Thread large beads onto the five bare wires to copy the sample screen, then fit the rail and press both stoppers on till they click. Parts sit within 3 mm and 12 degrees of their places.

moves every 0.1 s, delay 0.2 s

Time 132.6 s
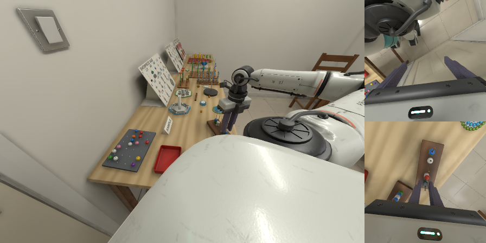C540 R549607360500600500595500533024e601531305 L432552180500600500450500414128e442503108 E440539

R500492500
R500482500
R500469500
R499460500e499497501
R494465499e497499506
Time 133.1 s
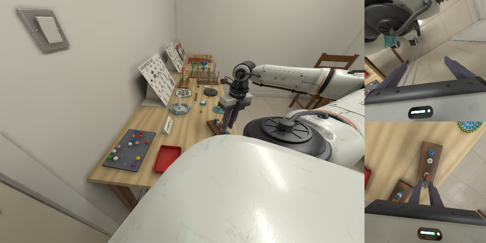C540 R549601360500600501595500533024e601530305 L432552180500600500450500414128e442503108 E440539

R487476498499501500500
R476489497499506500500
R466499497500510500500
R458506496500512500500
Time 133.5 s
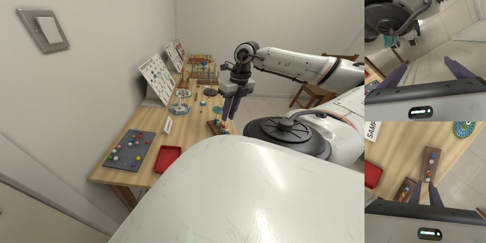C540 R545588359500600500595500531024e600529307 L432552180500600500450500414128e442503108 E440539

R452509495500512500500e478503535
R449511495500512500500e474507538
R448511494500513500500e469509539
R449510495500513501500e467510536
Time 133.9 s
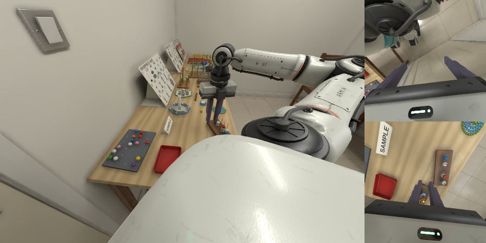C540 R526591357501600500599499513024e593528319 L432552180500600500450500414128e442503108 E440539

R449511495500513501500
R449511495500513501500
R449510494500512500500
R449510495500512500500
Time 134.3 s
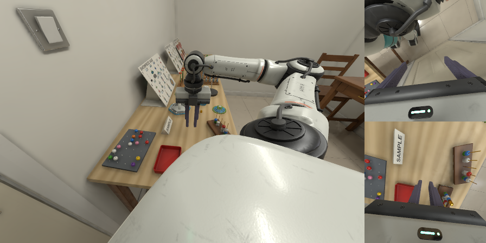C540 R502595355500600500600500493024e577533336 L432552180500600500450500414128e442503108 E440539

R449511495500513501500
R449510494501513501500
R449510494501513500500e451514513
R451510495500513500500e452509509
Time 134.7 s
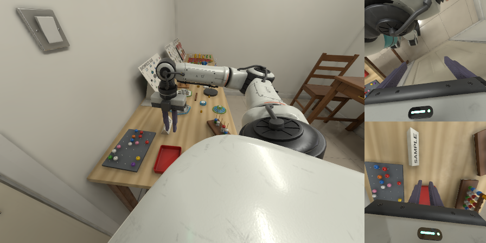C540 R480600353500600500596499474024e556542348 L432552180500600500450500414128e442503108 E440539

R456510496500512501500e457511504
R466510497501510501500e467511501
R476511497501507501500e478506500
R482514498
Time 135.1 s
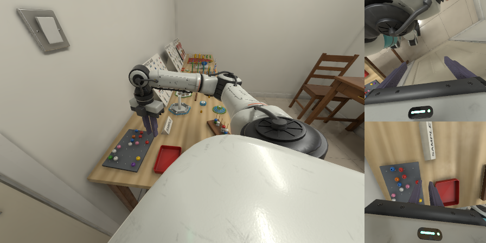C540 R459605350501600499590499456024e535548353 L432552180500600500450500414128e442503108 E440539

R487517499500501501500
R493514499
R498507500
R500502500
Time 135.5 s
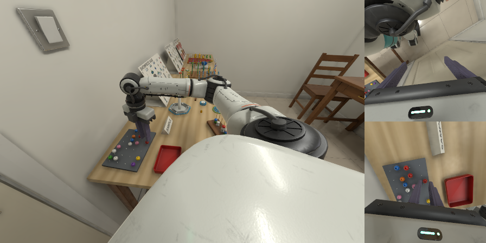C540 R452611349500600500587500451024e526551352 L432552180500600500450500414128e442503108 E440539

R500501500
hold
hold
hold
R501503501
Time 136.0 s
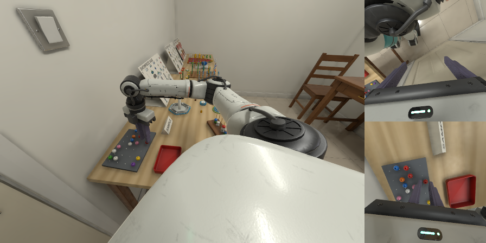C540 R451612349500600500587500451024e526551352 L432552180500600500450500414128e442503108 E440539

R501507502
R501510502
R501511501
R500510500
R500507500
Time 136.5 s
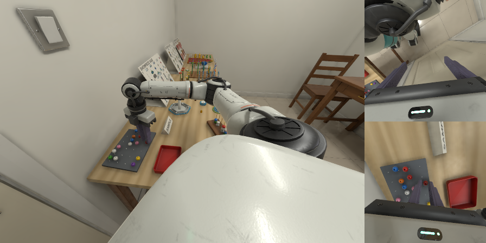C540 R452615350500600500587500451024e527552352 L432552180500600500450500414128e442503108 E440539

hold
hold
R500500500500500500491
hold
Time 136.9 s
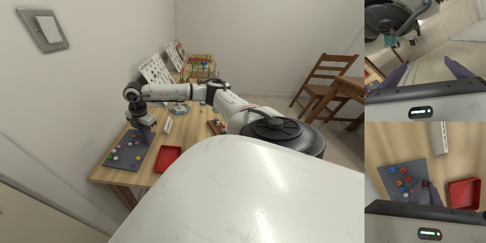C540 R452618350500600500587500451024e527553352 L432552180500600500450500414128e442503108 E440539

hold
hold
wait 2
R500492500
R501482500
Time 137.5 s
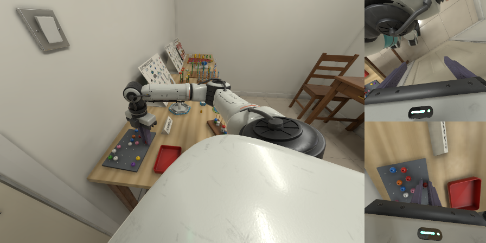C540 R452618350500600500587500451016e527553352 L432552180500600500450500414128e442503108 E440539

R505471501
R509464503
R515470505500497499500
R520480506500494499500
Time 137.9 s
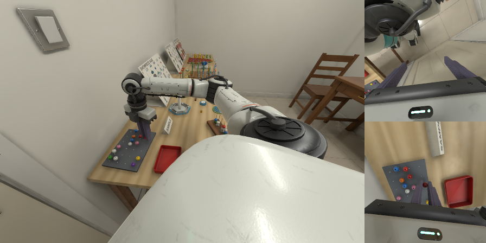C540 R453609350500600500587500451016e528551352 L432552180500600500450500414128e442503108 E440539

R532487509500490500500
R544489512500487500500
R549491514500487500500
R549492515499487500500
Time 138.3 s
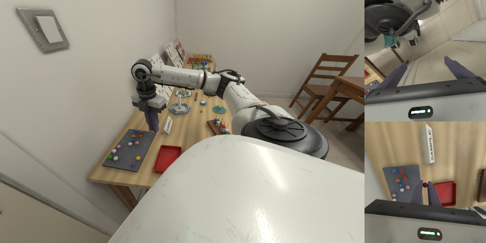C540 R465600354500600501593501462016e537546353 L432552180500600500450500414128e442503108 E440539

R549491515499487499500
R550491514500487499500
R550492514500487500500
R550491515500487500500
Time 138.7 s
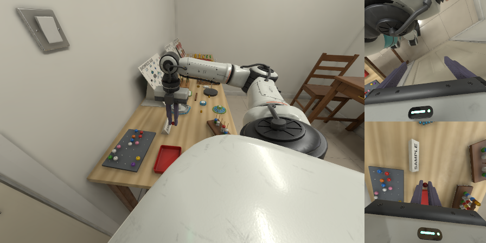C540 R487596361500600500598500482016e558540348 L432552180500600500450500414128e442503108 E440539

R550491515500487499500
R550492514500487499500
R550492515500487500500e528492475
R550492515500487500500
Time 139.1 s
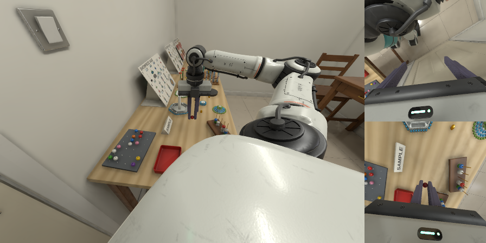C540 R510592367500600500600500502016e576533337 L432552180500600500450500414128e442503108 E440539

R549492514500487500500
R546493513500487499500
R535495511500489499500
R524499508500491499500
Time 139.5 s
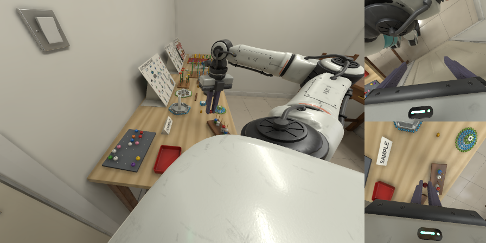C540 R532588373499600500598501522016e588530326 L432552180500600500450500414128e442503108 E440539

R519506506
R517510505
R510509503e503504497
R503506501e502503498
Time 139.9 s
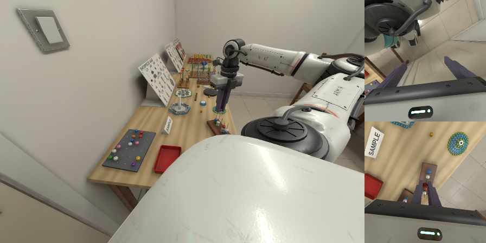C540 R543589377500600500595500532016e592528321 L432552180500600500450500414128e442503108 E440539

R500503500e501502499
hold
R499500500500499500500
hold
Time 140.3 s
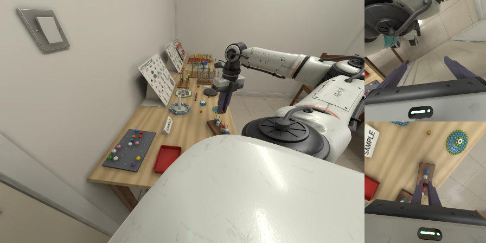C540 R545592377500600500595500532016e593529320 L432552180500600500450500414128e442503108 E440539

hold
hold
R499505503
R498510505
R499511504
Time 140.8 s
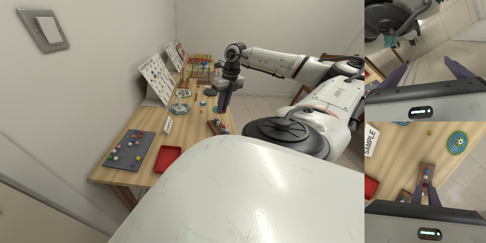C540 R545592377500600500594500533016e593530320 L432552180500600500450500414128e442503108 E440539

R499511502
R500511500
R500512500
R500517500
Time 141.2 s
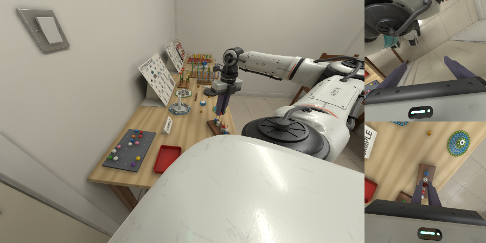C540 R544596379500600500594500533016e592530321 L432552180500600500450500414128e442503108 E440539

R500522500
R500518500
R500511500
R500506500
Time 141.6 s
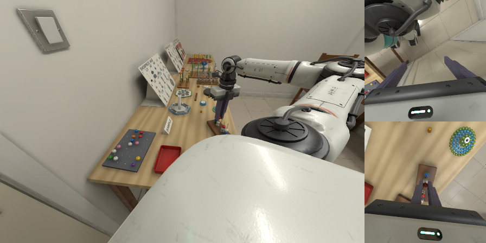C540 R544604379500600500594500533016e592530321 L432552180500600500450500414128e442503108 E440539

hold
hold
R500500500500501500507
hold
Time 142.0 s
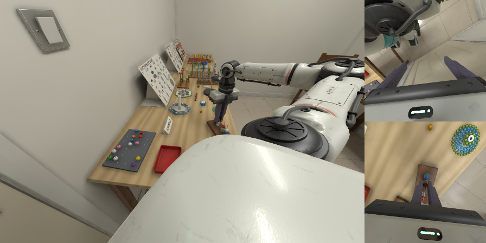C540 R544607379500600500594500533016e592530321 L432552180500600500450500414128e442503108 E440539

R500500500500500500500
hold
hold
hold
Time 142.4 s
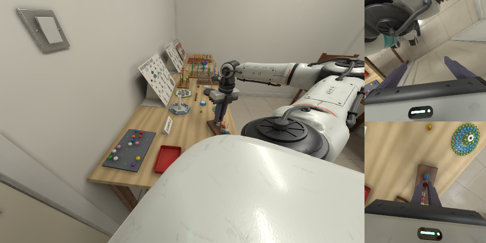C540 R544607379500600500595500532020e592530321 L432552180500600500450500414128e442503108 E440539

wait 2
R500491500
R500480500
R500466500e501502499
R497457499
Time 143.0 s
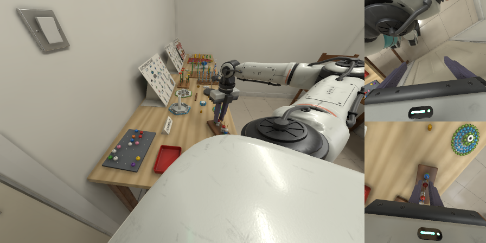C540 R544606379500600500595500532023e592530321 L432552180500600500450500414128e442503108 E440539

R485464493
R471478487
R459493483500499500500
R453504479
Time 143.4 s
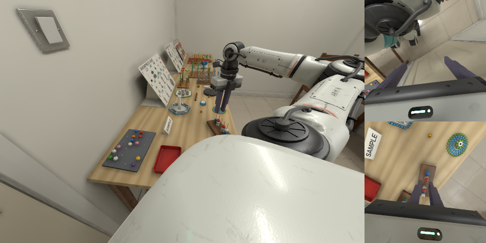C540 R541590377500600500595500532023e591530322 L432552180500600500450500414128e442503108 E440539

R451508478499499500500
R450509478
R450509479
R451508479
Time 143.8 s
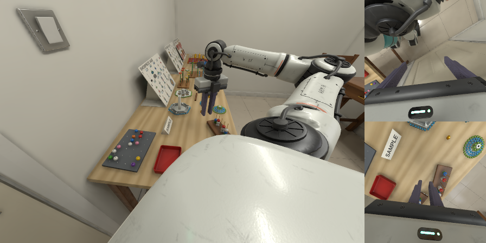C540 R522589369500600500594500533023e585531329 L432552180500600500450500414128e442503108 E440539

R451508478500499500500
R451508478
R451508479500499501500
R451508479
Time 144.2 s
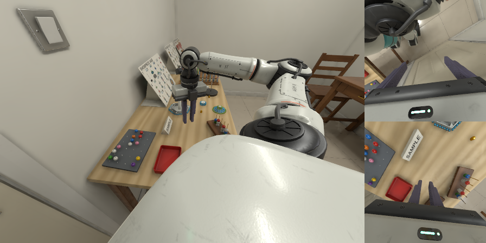C540 R499593359501600500594499534023e571535341 L432552180500600500450500414128e442503108 E440539

R451508478e452513517
R451508478500499500500
R451508479
R452509479
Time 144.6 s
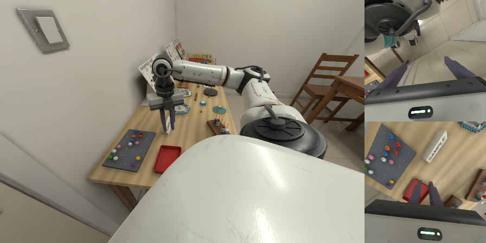C540 R477597349500600500594500535023e551543350 L432552180500600500450500414128e442503108 E440539

R451508479500499501500
R451508478
R451508478
R451508479
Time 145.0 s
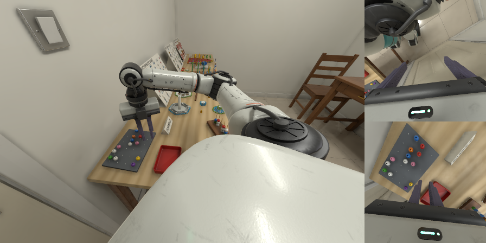C540 R455601340501600500593499536023e527548353 L432552180500600500450500414128e442503108 E440539

R452510480500499501500
R456513481
R468517486
R480518492
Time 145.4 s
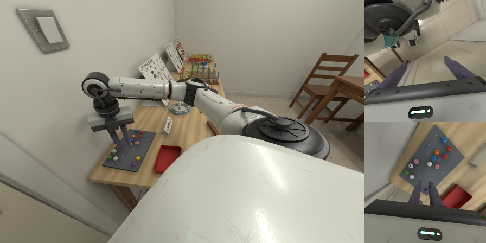C540 R433604330501600500593499537023e504551348 L432552180500600500450500414128e442503108 E440539

R491514497
R498508500
hold
hold
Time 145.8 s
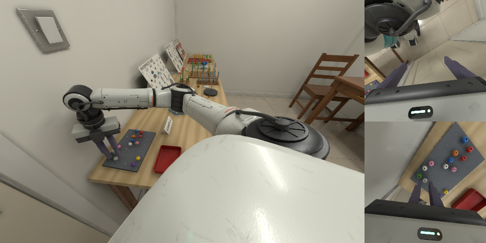C540 R423611326501600500593499537023e495554343 L432552180500600500450500414128e442503108 E440539

R500500500
hold
hold
R500501500500498500500
R500502500500496500500
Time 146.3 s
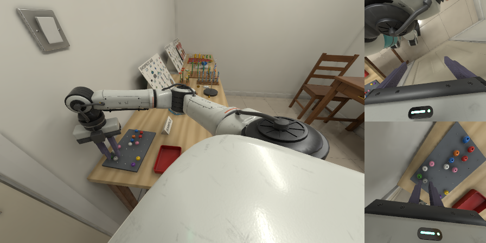C540 R423612326500600500593500537023e496555344 L432552180500600500450500414128e442503108 E440539

R500503500500494500500
R500503499500492500500
R500504499500491500500
R500504499500493500500
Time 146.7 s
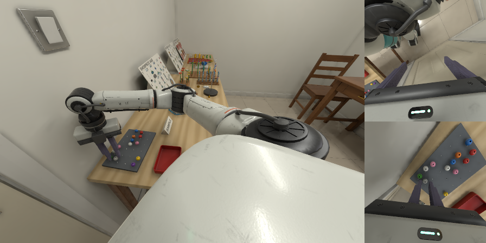C540 R423613326500600500590500544023e496555344 L432552180500600500450500414128e442503108 E440539

R500506500500496500500
R500509500
R500510500
R500508500
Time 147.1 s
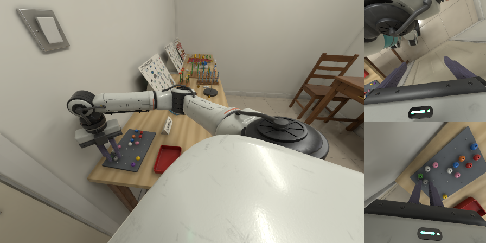C540 R423616326500600500586500552023e496555344 L432552180500600500450500414128e442503108 E440539

R500504500
hold
hold
R500500500500500500491
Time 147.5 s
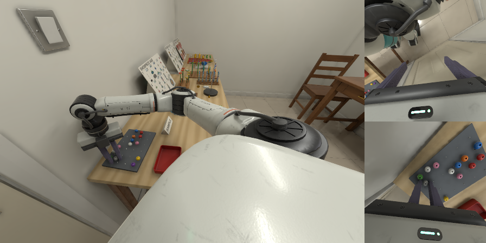C540 R423618326500600500586500552023e496557343 L432552180500600500450500414128e442503108 E440539

hold
hold
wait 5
R500492500
R501482501
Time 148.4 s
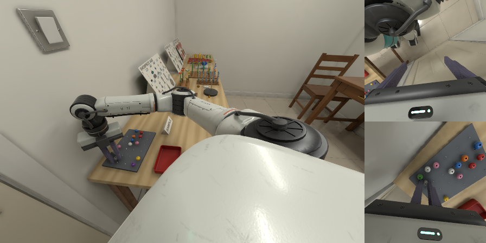C540 R423618326500600500586500552016e496557343 L432552180500600500450500414128e442503108 E440539

R505470503
R513462506
R526467512500501500500
R538478518500502500500
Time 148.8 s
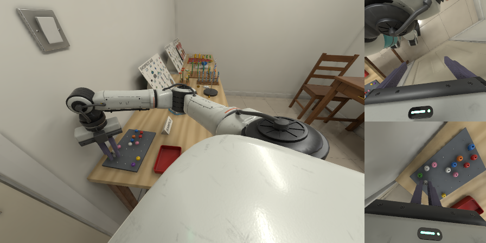C540 R424611326500600500586500552016e497554344 L432552180500600500450500414128e442503108 E440539

R544487521500503499500
R546492522499503499500
R547494522499502499500
R547494522500502499500
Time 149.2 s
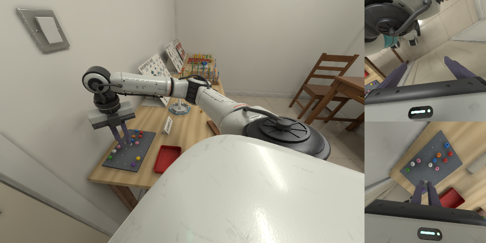C540 R439600333499600501587500549016e511549350 L432552180500600500450500414128e442503108 E440539

R547493522500503499500
R547493522
R546493522500502500500
R546493521500503500500
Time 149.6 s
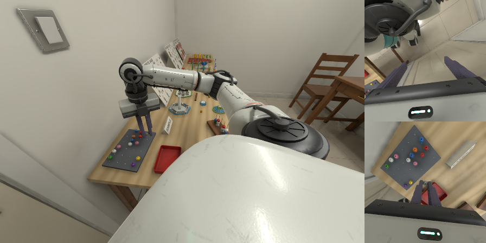C540 R460597343500600500589500546016e533546353 L432552180500600500450500414128e442503108 E440539

R546493521499503499500
R546493522499502499500
R546493522500502499500
R547493522500502499500
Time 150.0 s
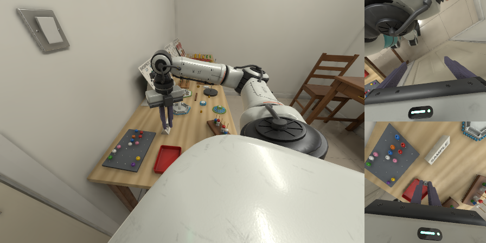C540 R481593353499600500591501542016e555541349 L432552180500600500450500414128e442503108 E440539

R546493522500503500500
R546493522e532490478
R547493522500502499500e527493479
R546493522501503499500e523494480
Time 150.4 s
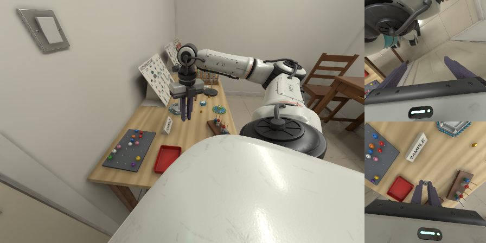C540 R502590363499600500592501539016e573535340 L432552180500600500450500414128e442503108 E440539

R546494522501503499500e520495481
R546493522500502499500e518497482
R545495522500503500500
R542498521500503500500
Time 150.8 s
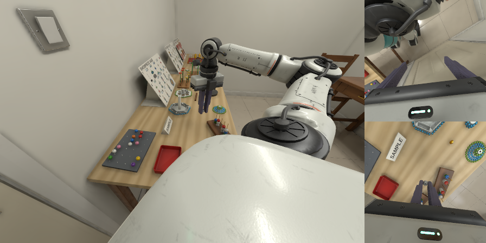C540 R523587373500600500593500536016e584532330 L432552180500600500450500414128e442503108 E440539

R532504515
R520510509
R509510505501500499500
R502506501
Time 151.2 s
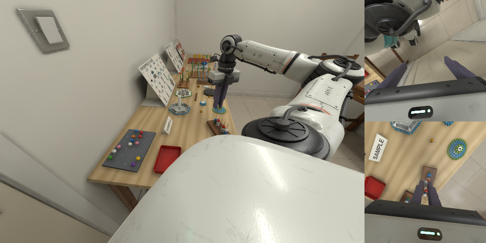C540 R541587381499600499594501533016e589530325 L432552180500600500450500414128e442503108 E440539

R500502500
hold
hold
hold
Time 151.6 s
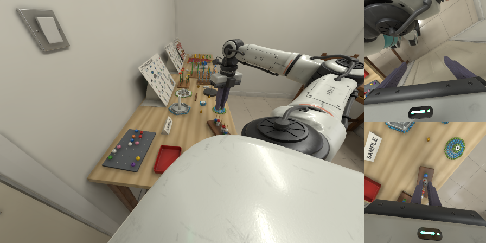C540 R543589382500600500594500533016e590530324 L432552180500600500450500414128e442503108 E440539

hold
R499506502
R499511503
R500512502
R500511501
R500513500
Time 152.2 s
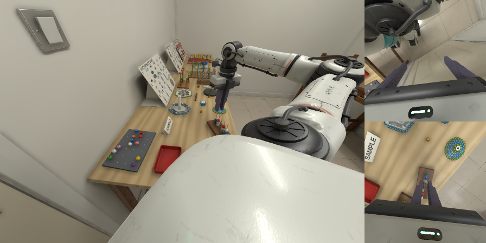C540 R543592383500600500594500533016e589530324 L432552180500600500450500414128e442503108 E440539

R500515501
R500521500
R500525500e500505501
R500521500
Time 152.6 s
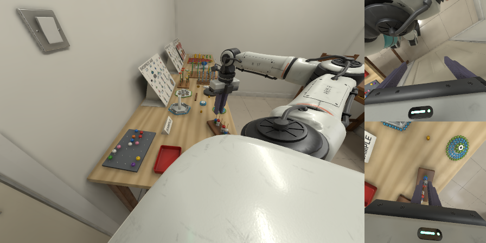C540 R543598383500600500594500533016e589530324 L432552180500600500450500414128e442503108 E440539

R500513500
R500506500
hold
R500500500
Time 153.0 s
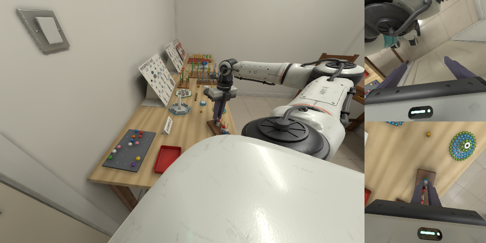C540 R543607383500600500594500533016e589531325 L432552180500600500450500414128e442503108 E440539

hold
hold
hold
R500500500500500500507
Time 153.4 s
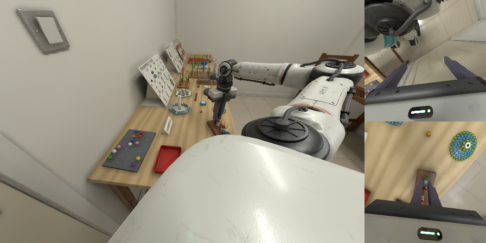C540 R543607383500600500594500533016e589531325 L432552180500600500450500414128e442503108 E440539

hold
hold
hold
hold
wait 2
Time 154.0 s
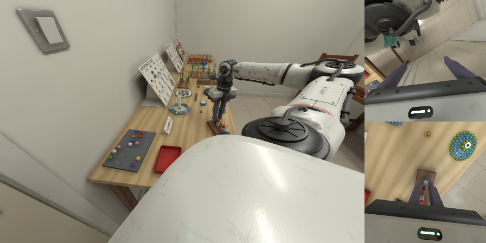C540 R543607383500600500594500533023e589531325 L432552180500600500450500414128e442503108 E440539

hold
R500492500
R500481500
R500466500
R497456499500501500500
R486464496500503500500
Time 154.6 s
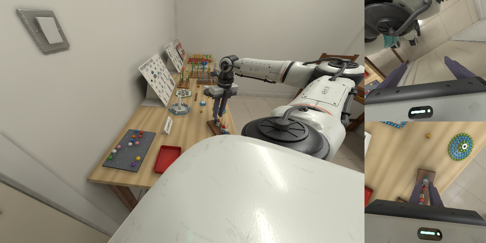C540 R543601383500600500594500533023e589531324 L432552180500600500450500414128e442503108 E440539

R473479492499504500500
R460494489499506500500e485508518
R451505487500508500500
R448509486500508500500
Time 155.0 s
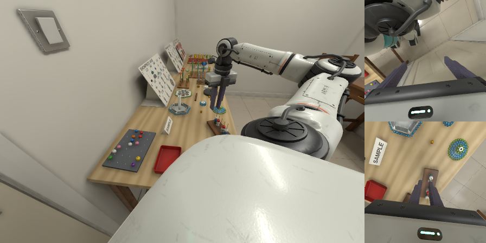C540 R535588381500600500596500528023e588530326 L432552180500600500450500414128e442503108 E440539

R448510486500508500500
R448510486500509500500
R448509486500509500500
R448509486500508500500
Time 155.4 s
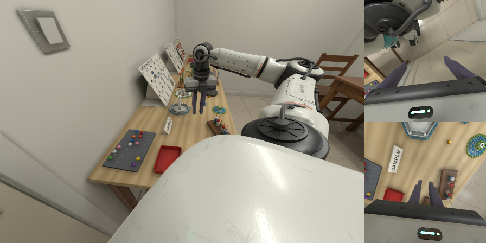C540 R511592375500600501599500515023e578534336 L432553180500600500450500414128e442503108 E440539

R448510486500508501500
R448510486500509501500
R448509486500509500500
R449509486500508500500
